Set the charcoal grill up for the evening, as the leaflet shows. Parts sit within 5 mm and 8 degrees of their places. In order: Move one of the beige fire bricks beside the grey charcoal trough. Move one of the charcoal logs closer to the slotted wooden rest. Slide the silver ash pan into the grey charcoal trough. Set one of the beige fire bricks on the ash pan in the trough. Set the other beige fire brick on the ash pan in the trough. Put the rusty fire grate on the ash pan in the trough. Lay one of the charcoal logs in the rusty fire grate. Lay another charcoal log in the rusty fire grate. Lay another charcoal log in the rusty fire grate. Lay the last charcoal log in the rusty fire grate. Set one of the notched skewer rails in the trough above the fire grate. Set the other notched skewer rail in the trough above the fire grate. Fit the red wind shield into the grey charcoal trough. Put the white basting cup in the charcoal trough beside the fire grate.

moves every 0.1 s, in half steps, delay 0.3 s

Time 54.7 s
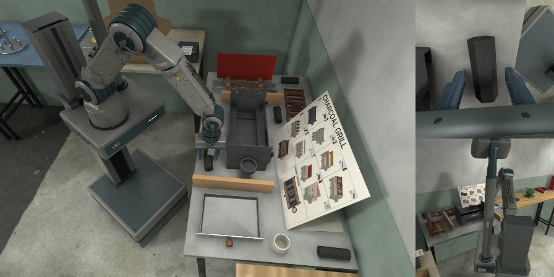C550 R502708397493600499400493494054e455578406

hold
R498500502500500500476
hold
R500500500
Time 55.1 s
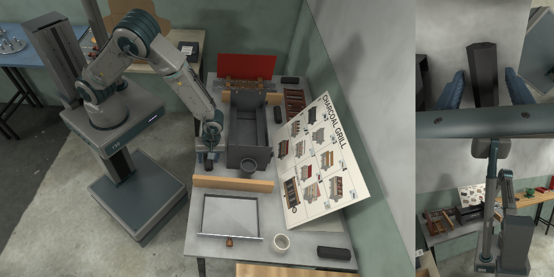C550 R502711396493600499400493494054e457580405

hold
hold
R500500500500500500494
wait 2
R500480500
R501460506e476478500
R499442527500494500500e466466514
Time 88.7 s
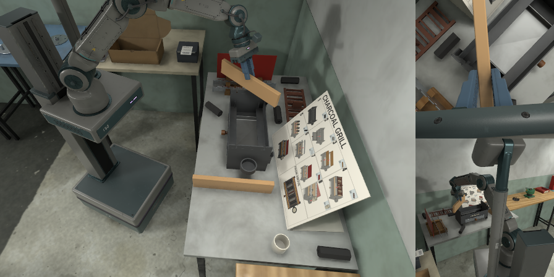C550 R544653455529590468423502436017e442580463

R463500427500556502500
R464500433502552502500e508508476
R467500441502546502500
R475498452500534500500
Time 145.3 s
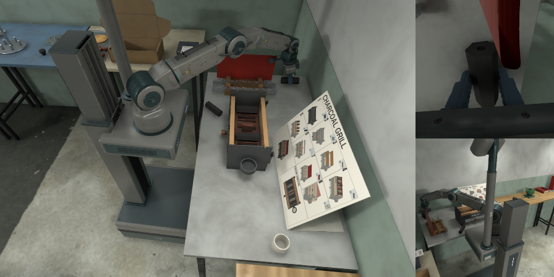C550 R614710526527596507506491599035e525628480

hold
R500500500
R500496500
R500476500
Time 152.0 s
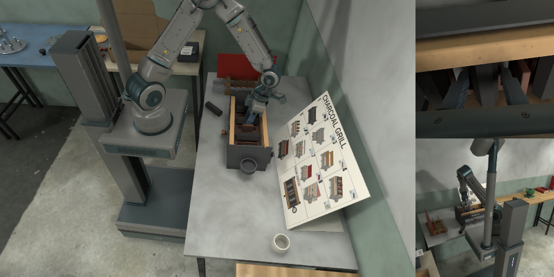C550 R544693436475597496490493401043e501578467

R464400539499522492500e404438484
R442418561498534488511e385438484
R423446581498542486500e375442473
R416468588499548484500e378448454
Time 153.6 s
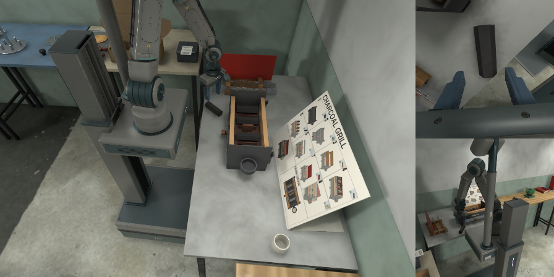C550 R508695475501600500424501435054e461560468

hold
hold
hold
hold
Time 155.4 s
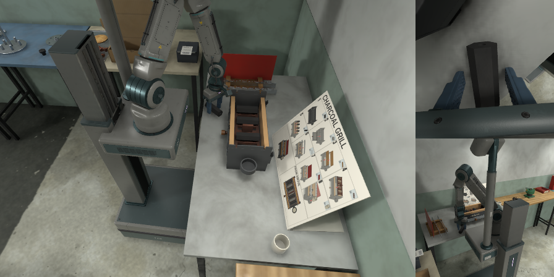C550 R510711472495600495425494435054e479572480

hold
hold
R500500500500500500494
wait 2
R496478501
R490450500
R480416501
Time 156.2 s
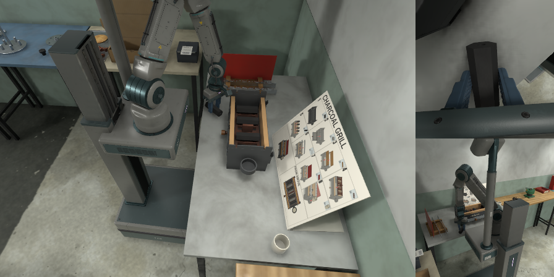C550 R510711473495600495425493435035e479572480

R473392499500498500500
R477378486500494500500
R485376462500488500500
R508396430500480502500
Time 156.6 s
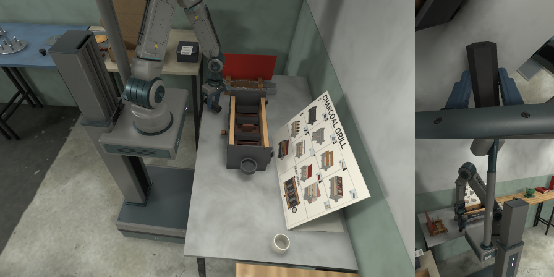C550 R508702473495600496425494435035e469566476

R532424403500474502500
R553454387498468500500
R562476381498466498500
R566488379498466498500e518504533
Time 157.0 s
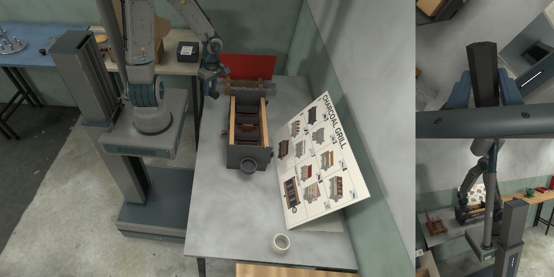C550 R505679466496600496430494428035e454553449

R570492378498466498500
R572492378498464498500
R570492376498464498500
R569492374498464498500
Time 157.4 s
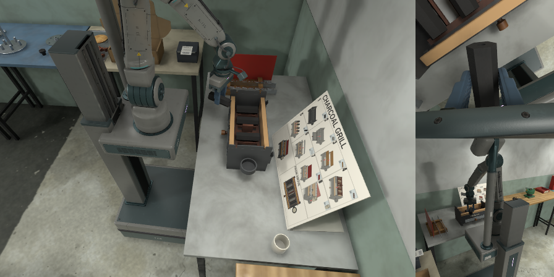C550 R516672442497600496448495415035e456552439

R568494378498466500500
R564506387498468500500
R554520403500472498500e589532488
R534532437500482498500e567528490
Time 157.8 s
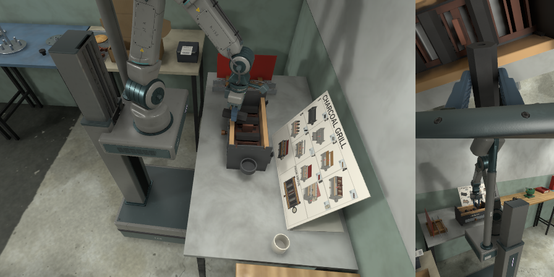C550 R530670417499600494471494405035e468555447

R515534471
R505524493498496500500
R500510500500498500500
hold
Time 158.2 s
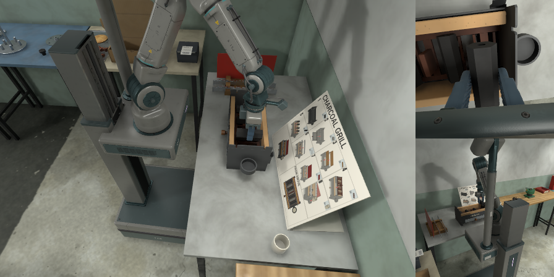C550 R540674398500600494489494401035e485561445

hold
R500516500
R500536500500500498500
R500556500
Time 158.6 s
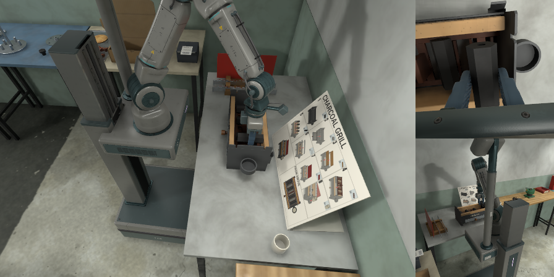C550 R541677397501600493490494401035e488563445

R500562500
R498558500
R500546500
R500532500
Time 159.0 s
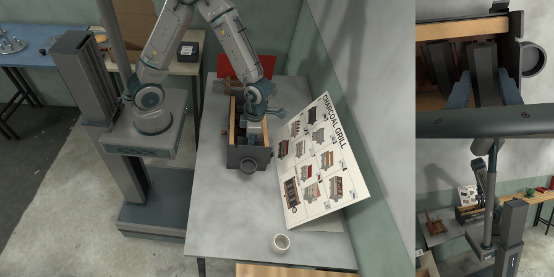C550 R541683397501600493490494401035e492565444

R500522500
hold
hold
hold
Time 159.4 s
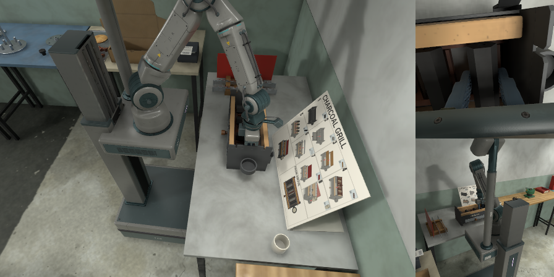C550 R541693397501600493490493401035e499569442

R500500500500500500510
R500500500500500500508
hold
hold
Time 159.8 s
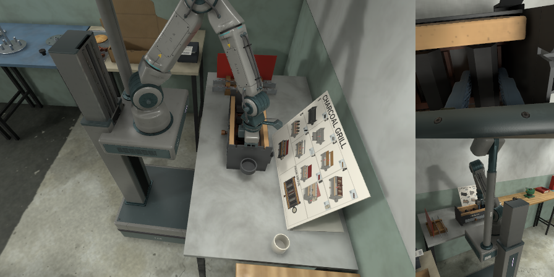C550 R541695397502600493490493401035e500569442

R500488500
R500466500
R499436504e457474520
R498408513
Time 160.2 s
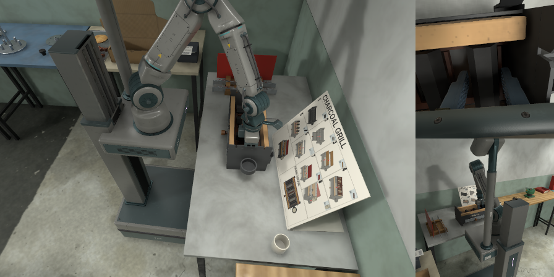C550 R541695397502600493490493401043e500569442

R499400539500500498500
R498408569501500494500
R495434598501500492481
R494462619501500492500
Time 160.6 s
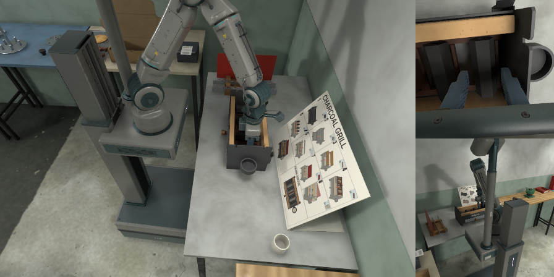C550 R541683398502600493490494401043e492564445

R496482627501500492500
R496490629502500489500
R494490629502500489500e451490509
R494490629502500489500e460494513
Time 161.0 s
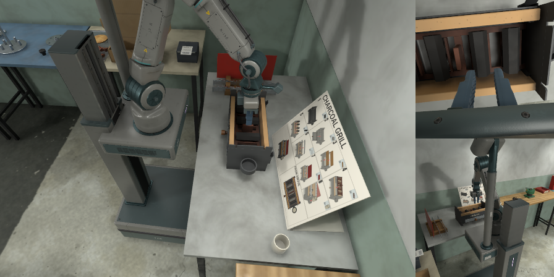C550 R540669416507600494490494401024e472556447

R496490629502500489500e467498518
R496490629502498489500e472500523
R494488629502498489500e475504533
R495488631502500489500
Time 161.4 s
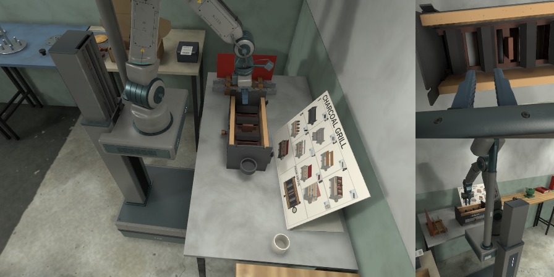C550 R539667443514599494489496401024e462554449

R494490629502500489500
R496490629502500489500
R496494627502500489500
R496500629502500489500
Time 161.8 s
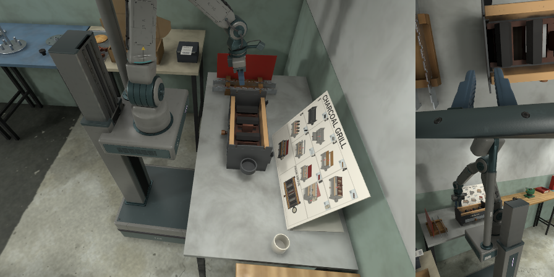C550 R539664469521598495490497401024e457555456

R495518623502498489500e482534582
R495546611502498489500
R497574588503500491500
R498592557501500494500
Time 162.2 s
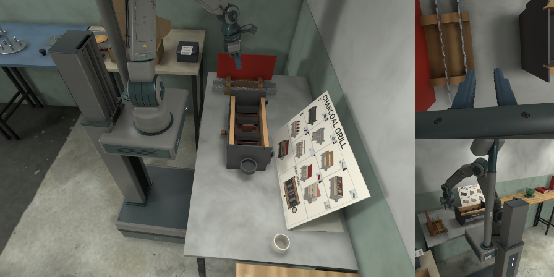C550 R538663495528596496489499401024e453559469

R501586528
R499564508
R500536500
R500514498
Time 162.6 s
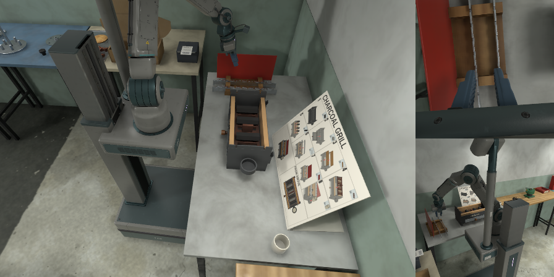C550 R537676514534594497490500401024e453569487

hold
hold
hold
R500500498
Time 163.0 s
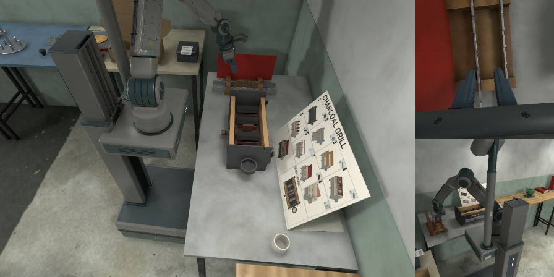C550 R537685515534594497490500401024e455573491

hold
R502502498
hold
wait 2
R522510500501500496500
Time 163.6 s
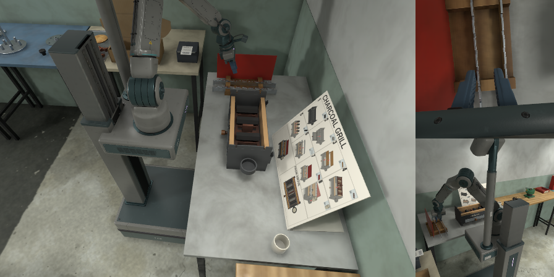C550 R537685515534594497490500401024e456573491

R547522500503500491500
R563542503504500489500
R562554505504500489500
R548562508503500491500
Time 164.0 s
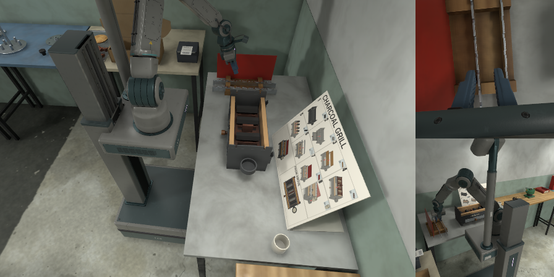C550 R540687515536593497490501401024e457574492

R528564509
R512556510
R503546508502500498500
R501532506
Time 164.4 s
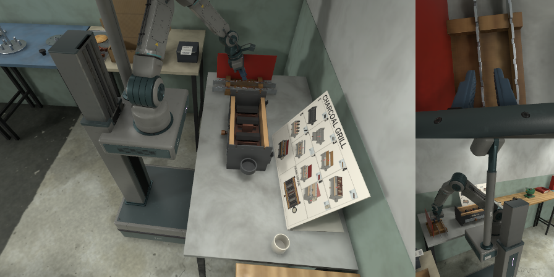C550 R551698516542591499490503401024e466581498

R500522500
R500510500
hold
hold
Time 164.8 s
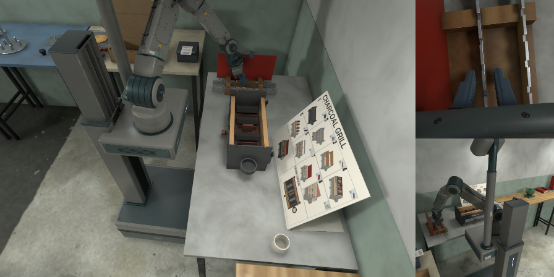C550 R552707518543590499490504401024e471588502

R500500500500500500476
hold
hold
hold
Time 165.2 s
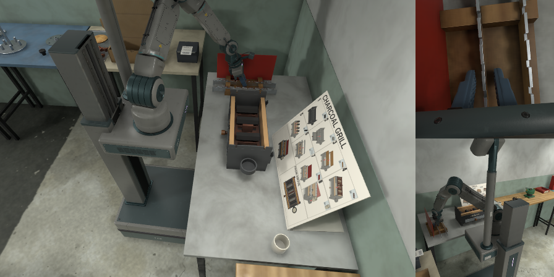C550 R552708518543590499490504401024e471588502

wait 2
R500496500
R500486500
R500472498
R500466498
R500468498
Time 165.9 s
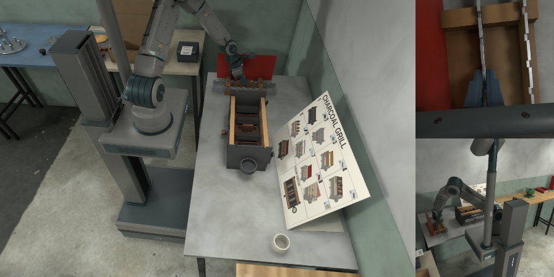C550 R552708518543590499490504401004e471588502

R500478500
hold
hold
hold
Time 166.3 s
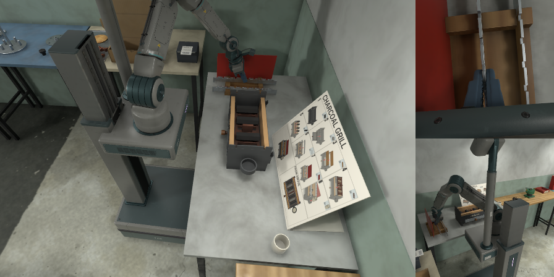C550 R552702518543590499490504401004e469585501

hold
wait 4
R499474496
R499444492
R498408488
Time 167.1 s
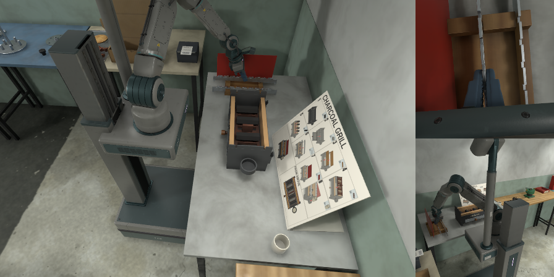C550 R552701518543590499490504401004e469585500

R499388484500504500500
R502378467500514500500
R503382447500526500500e451460462
R506404416498540500500e459472473
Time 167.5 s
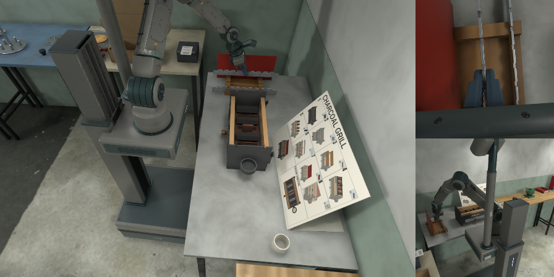C550 R552688516543590500490504401004e465579496

R508430393498550500500e473484484
R509458379498558500500e489496496
R508478375498560500500e501504506
R508490375498560500500e512512512
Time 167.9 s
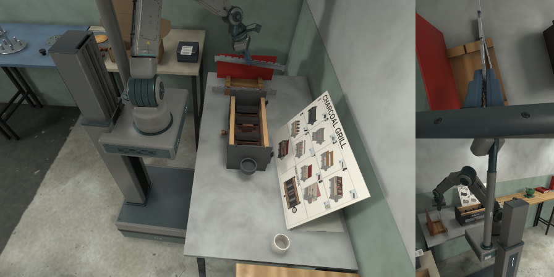C550 R553667503541591490469504405004e456570488

R507492375498560500500e520514513
R506492373500560500500e529516513
R505490375500560500500e539516512
R505490377498560500500
